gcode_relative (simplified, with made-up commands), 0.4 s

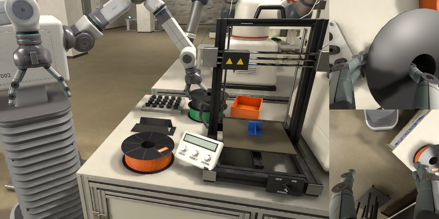R 490 16 296, 0 0 -100, 0 100 0, 126, tips 0 -75 146, 12 74 147, -12 74 147. L 317 767 93, 3 30 -95, 93 33 13, 69, tips 0 46 145, 12 -39 147, -12 -41 147. Camera 1244 -34 529, -78 50 -39, 54 84 0

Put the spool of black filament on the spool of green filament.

T2 G91 G1 X0.0 Y0.0 Z0.0 A0.0 B0.0 C0.0 S78.9
T2 M100 (thumb) 0.0 5.8 0.1
T2 M100 (index) 0.0 -7.6 0.1
T2 M100 (middle) 0.0 -7.7 -0.2
